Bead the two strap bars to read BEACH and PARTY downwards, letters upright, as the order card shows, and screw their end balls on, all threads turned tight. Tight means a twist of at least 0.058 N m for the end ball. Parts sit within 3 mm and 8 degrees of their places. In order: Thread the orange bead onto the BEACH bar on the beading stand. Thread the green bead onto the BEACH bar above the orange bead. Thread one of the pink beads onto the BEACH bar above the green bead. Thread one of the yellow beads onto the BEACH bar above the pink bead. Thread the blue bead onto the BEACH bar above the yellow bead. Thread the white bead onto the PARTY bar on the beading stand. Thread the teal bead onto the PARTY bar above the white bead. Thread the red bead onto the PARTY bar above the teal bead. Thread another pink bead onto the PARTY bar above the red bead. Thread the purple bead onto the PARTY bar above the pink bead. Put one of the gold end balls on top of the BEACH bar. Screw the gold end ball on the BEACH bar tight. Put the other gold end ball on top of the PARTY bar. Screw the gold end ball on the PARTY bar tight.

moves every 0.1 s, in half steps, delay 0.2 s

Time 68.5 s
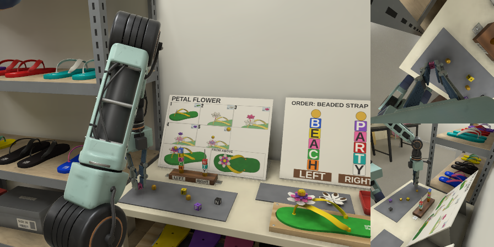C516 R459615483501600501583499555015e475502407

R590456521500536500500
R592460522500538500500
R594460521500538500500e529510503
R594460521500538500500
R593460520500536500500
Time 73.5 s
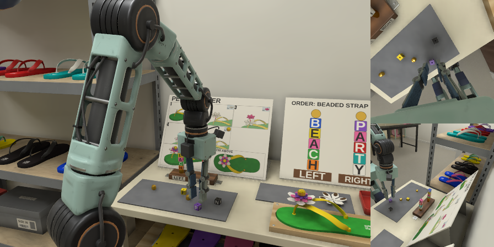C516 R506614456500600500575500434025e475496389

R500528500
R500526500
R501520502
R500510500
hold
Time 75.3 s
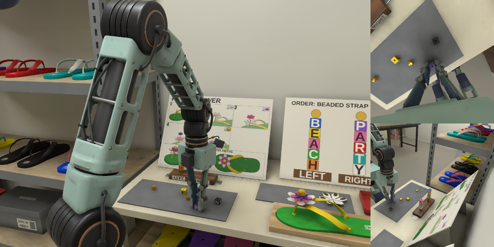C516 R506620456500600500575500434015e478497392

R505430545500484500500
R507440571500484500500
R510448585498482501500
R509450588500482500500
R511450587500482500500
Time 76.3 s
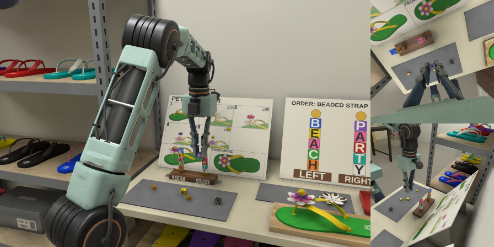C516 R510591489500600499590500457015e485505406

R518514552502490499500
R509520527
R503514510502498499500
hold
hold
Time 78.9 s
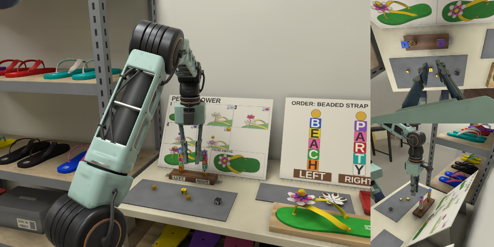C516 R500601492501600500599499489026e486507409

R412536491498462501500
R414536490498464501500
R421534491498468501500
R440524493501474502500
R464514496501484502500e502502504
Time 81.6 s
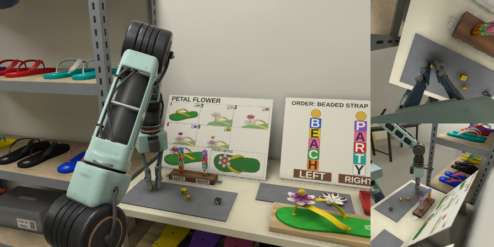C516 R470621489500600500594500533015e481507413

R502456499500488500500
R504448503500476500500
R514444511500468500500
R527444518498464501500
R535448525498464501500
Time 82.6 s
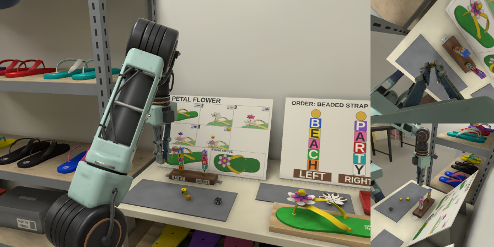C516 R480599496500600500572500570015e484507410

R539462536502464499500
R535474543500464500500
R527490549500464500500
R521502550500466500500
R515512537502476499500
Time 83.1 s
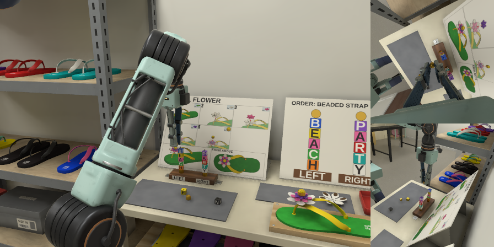C516 R490588505500600500544500590015e489514417

R506518521502488499500
R502512508502496499500
hold
hold
R500500500
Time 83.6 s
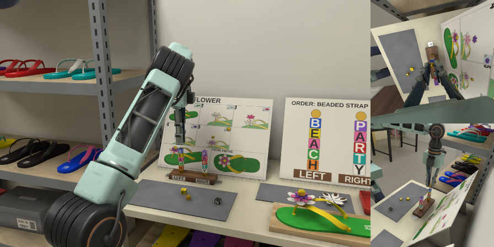C516 R493590513500600500527500596015e491521425

hold
R498504501
R498506501
R500510500
R500510500
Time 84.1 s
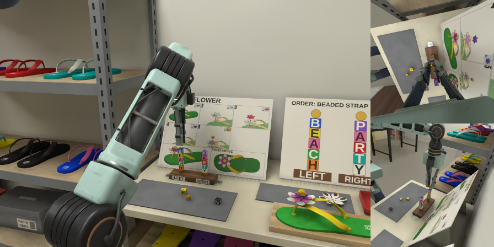C516 R493591513500600500527500596015e491521425

R500512500e509506500
R500512500
R502508499
hold
hold
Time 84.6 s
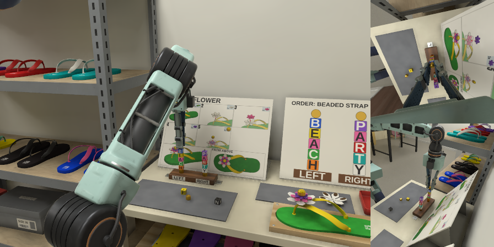C516 R493593513500600500527500596015e492522425

R502506499500544500500
R500506500500588500500
R500506500498604501500
R500506500498606501500
R500506500498608501500
R500506500500606500500
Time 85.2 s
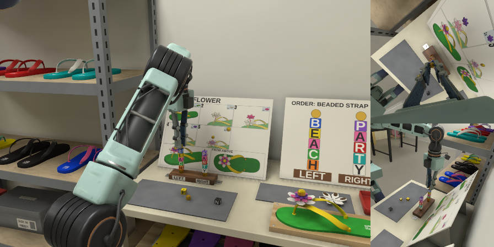C516 R493594513500600501570500571015e489520425

R500506500500606500500
R500506500498606501500
R501506502498608501500e488500506
R501506502498606501500
R501506502500606500500
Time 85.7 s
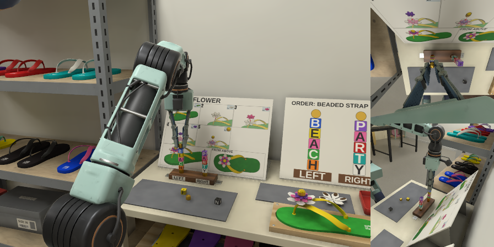C516 R493594513500600500598500481015e484518426

R501506502500606500500
R501506502500608500500
R501506502500608500500
R501506502500608500500
R501506502500604500500
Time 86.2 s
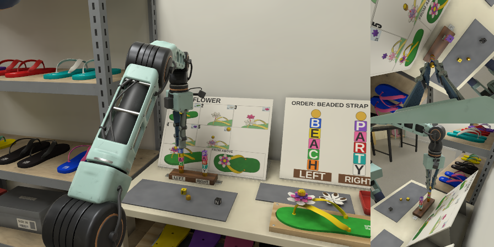C516 R493594513500600500538500408015e479517427

R501506502500578500500
R501506502500552500500
R501506502500540500500
R501506502500536500500
R501506502500536500500
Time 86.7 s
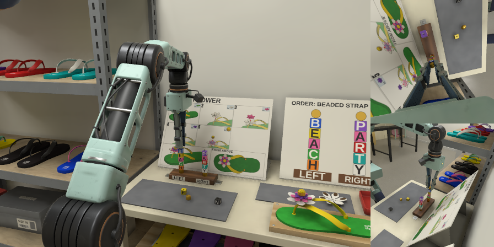C516 R493594513500600500462500408015e475516428

R501506502500534500510
R501506502500522500508
hold
hold
R500498500500492500500
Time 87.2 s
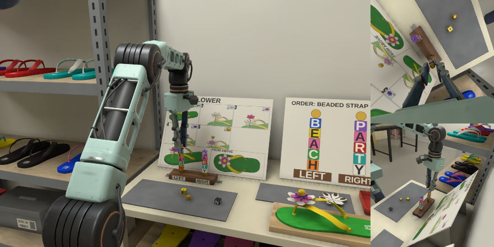C516 R493594514500600500437500422023e474516428

R500500500500454500500e516502496
R500500500500412500500
R502500499500392500500
R500500500500390500500
R500500500500388500500
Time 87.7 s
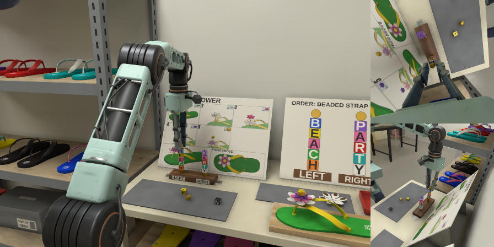C516 R493594514500600500466500406023e476517427

R500500500500388500500
R500500500500390500500
R499500498500388500500
R502500499502390499500
R500500500500390500500e524506494
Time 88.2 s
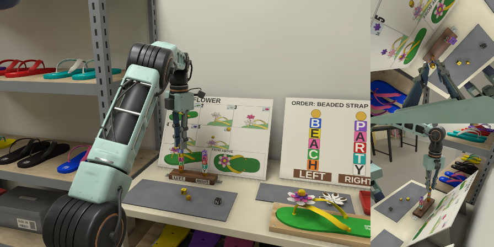C516 R493594514500600500564500423023e481518427

R500500500500388500500
R502500499500388500500
R500498500500390500500
R500500500500390500500
R500502500499388498500
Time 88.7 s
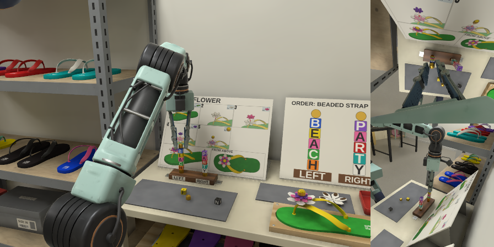C516 R493594513500600500599500517023e486519425

R500500500501388497500
R500498500502390499500e525512496
R502500499500390500500
R503500501500390500500
R498500501500388500500
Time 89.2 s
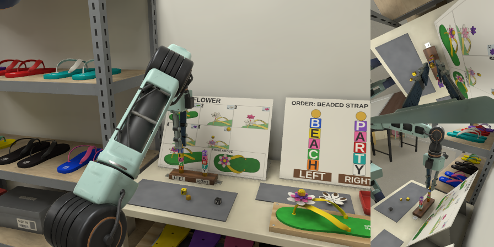C516 R493594513500600500535500594023e491522425

R500500500500390500500
R500500500499398498500
R500500500500434500500
R498500501500476500500
R502500499
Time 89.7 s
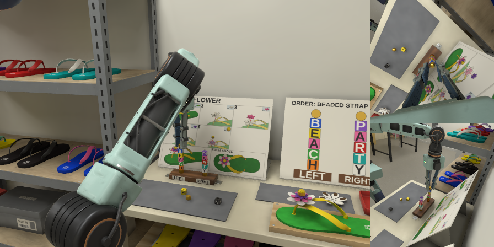C516 R493594513500600500439500579023e496525425

R500500500500500500486
hold
hold
hold
hold
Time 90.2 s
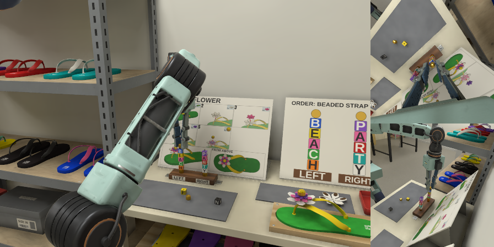C516 R493594514500600500431500572023e497526425

hold
hold
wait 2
R501500497500500500494
hold
hold
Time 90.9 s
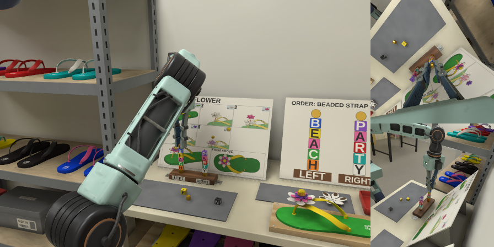C516 R493594514500600500431500572014e497526425

R499500498500546500504
R499500498500594500500e489492501
R500500500498610501500
R500500500498610501500
R500500500500610500500
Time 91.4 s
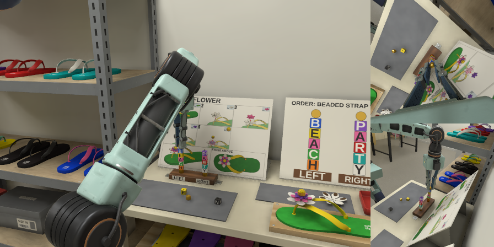C516 R493594514500600501459500591014e495524425

R500500500500612500500
R500500500500614500500
R500500500500612500500
R500500500500610500500
R501500502500610500500e484494504
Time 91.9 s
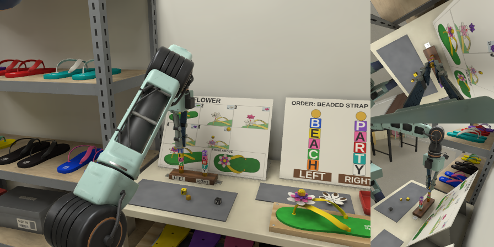C516 R493594513500600500558500581014e490521425

R501500502500610500500
R501500502500612500500
R501500502500610500500
R501500502500610500500
R501500502500612500500
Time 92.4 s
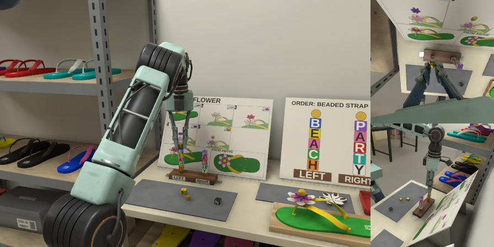C516 R493594513500600500600500491014e485519425

R501500502500612500500
R503500501500612500500
R503500501500612500500e487496502
R503500501500610500500
R503500501500610500500
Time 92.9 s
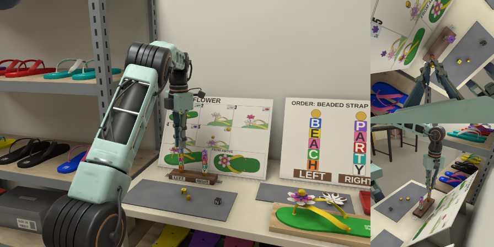C516 R493594513500600500542500409014e479517427

R503500501500612500500
R503500501499604498510
R502500499499566498509
R500502500500522500500
hold
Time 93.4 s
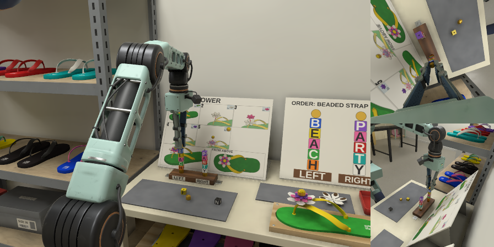C516 R493594514500600500445500417016e474517428

R500500500500492500500
R500500500500454500500
R500500500500412500500
R500500500499392498500
R500500500500388500500
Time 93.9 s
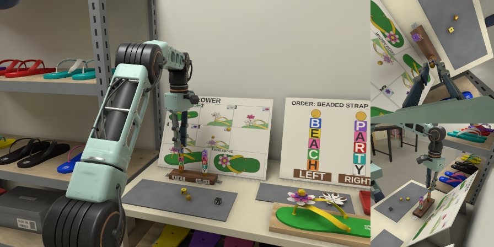C516 R493594514500600500448500415023e475517428

R500500500500386500500e526502493
R502500499500388500500
R499500498500390500500
R498500501500388500500
R500500500500388500500
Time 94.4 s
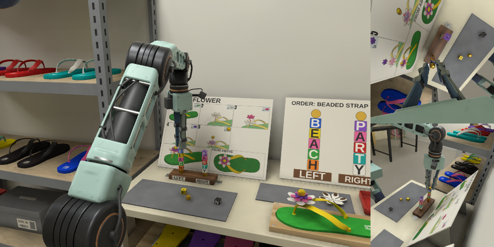C516 R493594513500600500546500411024e480517427

R500500500500388500500
R500500500500388500500
R500500500500388500500e525510496
R500500500500388500500
R502500499500388500500
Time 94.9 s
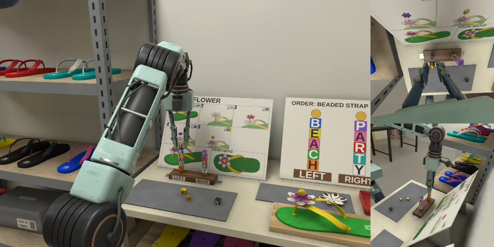C516 R493594513500600500600500495023e485519426

R500500500500388500500
R500500500500388500500
R500500500502390499500
R500500500502388499500
R500500500500388500500e522516500
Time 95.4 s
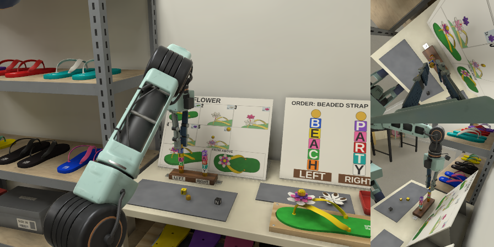C516 R493594513500600500554500584023e490521425

R500500500499388498500
R500502500499390498500
R500500500500396500500
R500500500500434500500
R500500500
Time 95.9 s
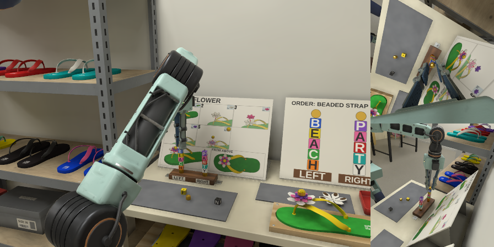C516 R493594513500600500455500589023e495524425

hold
R500500500500500500486
R500500500
hold
hold
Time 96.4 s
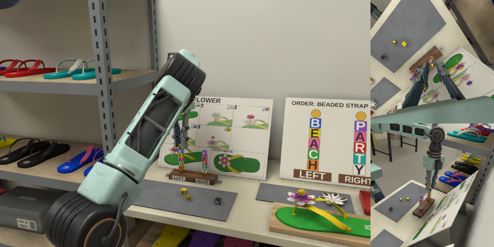C516 R493594513500600500431500572023e497525425

hold
hold
R502500499500546500493
R502500499500594500500e490492498
R502500499500610500500
R500500500500612500500
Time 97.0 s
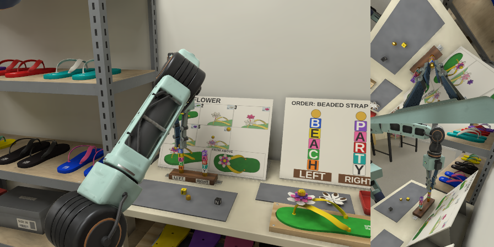C516 R493594513500600500441500581015e496525425

R500500500500612500500
R500500500500612500500
R500500500500610500500
R500500500500610500500
R500500500500610500500
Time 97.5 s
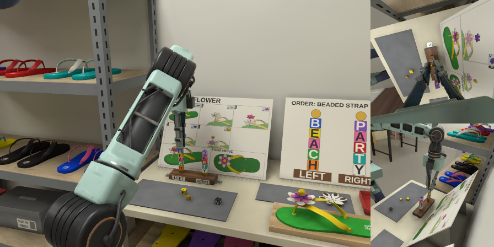C516 R493594513500600500540500592015e491521425

R501500502500612500500e486496503
R501500502500612500500
R501500502500610500500
R501500502500612500500
R501500502501612502500
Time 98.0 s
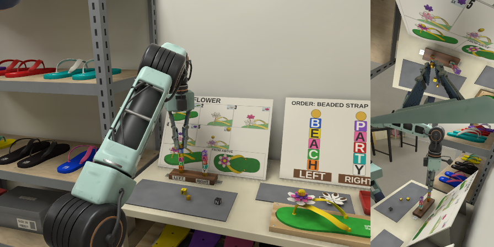C516 R493594513500600500599500512015e486519425

R501500502500610500500
R501500502500612500500
R501500502500612500500
R501500502500612500500
R501500502500612500500
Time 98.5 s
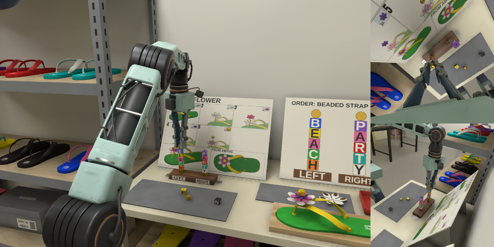C516 R493594513500600500560500420015e480518427

R500500500499610498500e487496500
R500500500499610498500
R502500499500602500510
R502500499500566500508
R502500499500524500500
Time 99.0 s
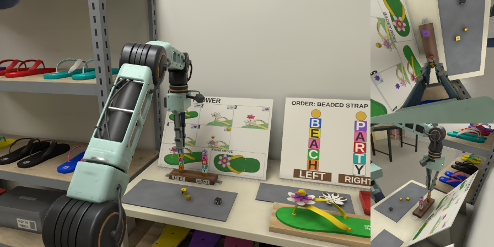C516 R493594513500600500462500408015e476517427

hold
R498500501500492500500
R498500501500454500500
R500502500500412500500
R502502499502392499500
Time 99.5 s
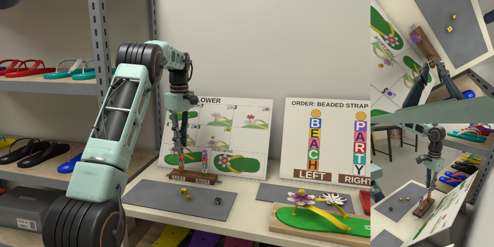C516 R493594513500600500438500421023e475516428

R502500499501390497500
R500498500499388498500
R498500501500388500500
R500500500500390500500
R500498500500388500500
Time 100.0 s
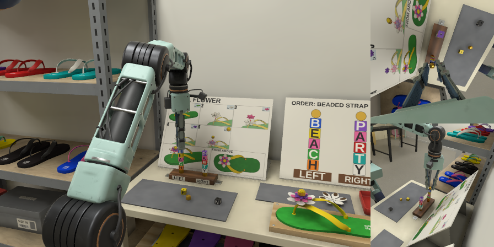C516 R493594513501600500527500404023e478517427

R501500502500390500500e526510498
R500500500500388500500
R502500499500388500500
R500500500499388498500
R500500500499390498500
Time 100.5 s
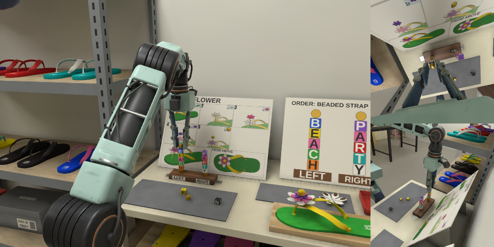C516 R493594513500600500597500474023e484518426

R497500499500388500500
R500502500500388500500
R502502499500388500500e526512498
R502500499500388500500
R500500500500390500500
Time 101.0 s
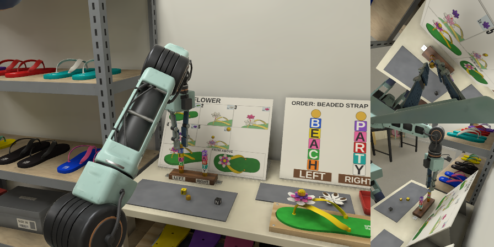C516 R493594513500600500571500571023e489520425

R498500501500388500500
R500500500500388500500
R502500499500390500500
R500500500502396499500e521514501
R500500500502434499500
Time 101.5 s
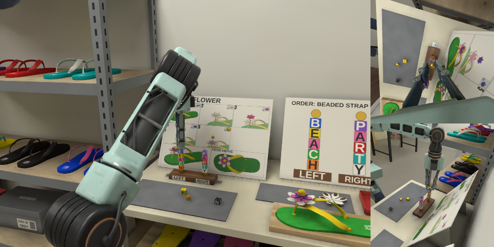C516 R493594513500600500474500597023e494524425

R500500500500478500500
hold
R500500500500500500486
hold
R500500500
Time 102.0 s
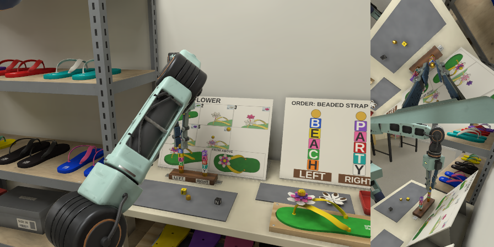C516 R493594513500600500431500573023e497526425

hold
hold
R502500499500500500493
hold
hold
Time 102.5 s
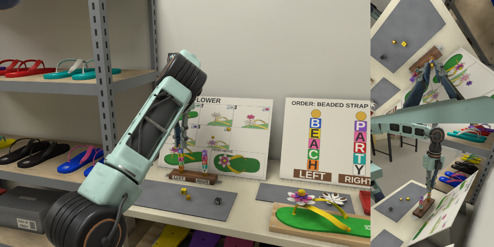C516 R493594514500600500431500572015e497526425

R502500499500546500500
R502500499500594500500
R500500500500610500500
R500500500498612501500
R500500500498614501500
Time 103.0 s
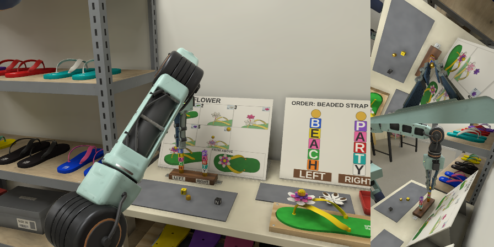C516 R493594513500600501468499595015e495524425

R500500500500612500500e485490501
R500500500499612498500
R500500500500610500500
R500500500500612500500
R501500502500610500500
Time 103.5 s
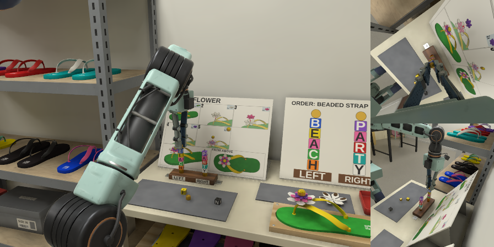C516 R493594513500600500566500575015e490521425

R501500502500612500500
R501500502500610500500
R501500502500610500500
R501500502500612500500e487496502
R501500502500610500500
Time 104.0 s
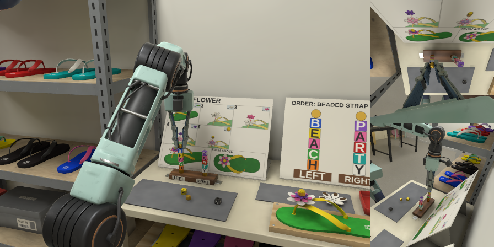C516 R493594513500600500598500481015e484519426

R501500502500610500500
R501500502500612500500
R503500501500612500500
R503500501500612500500
R503500501502610499500
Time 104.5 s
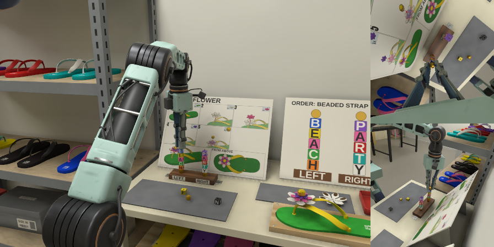C516 R493594513500600499533500406015e480518427

R503500501499610498500
R502500499499604498510
R502500499500566500508
R500502500500522500500
hold
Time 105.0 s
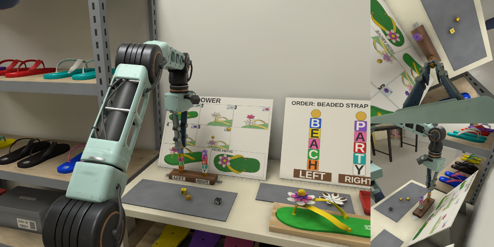C516 R493594513500600500440500420021e474517428

R498500501500492500500
R497500499500454500500
R500500500500412500500
R502500499500392500500e524502494
R500500500502388499500
